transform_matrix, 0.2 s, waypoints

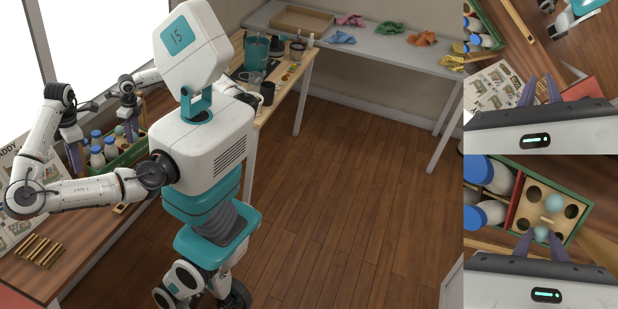R 515 -113 99, -1 0 -100, 32 -95 0, 42. L 310 290 323, 0 0 -100, -96 28 0, 26. Base. Camera -592 800 1184, 42 -64 -64, -81 -59 6
right matrix: 0.948 0.318 -0.009 0.515 0.318 -0.948 0.000 -0.113 -0.009 -0.003 -1.000 0.099; gripper: 0.042
left matrix: -0.276 -0.961 0.003 0.310 -0.961 0.276 0.001 0.290 -0.002 -0.002 -1.000 0.323; gripper: 0.026
base: 0.000 0.000 0.000

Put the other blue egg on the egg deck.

right matrix: 0.948 0.317 0.002 0.515 0.317 -0.948 0.000 -0.114 0.002 0.000 -1.000 0.099; gripper: 0.061
left matrix: -0.268 -0.963 0.002 0.310 -0.963 0.268 0.001 0.290 -0.002 -0.001 -1.000 0.323
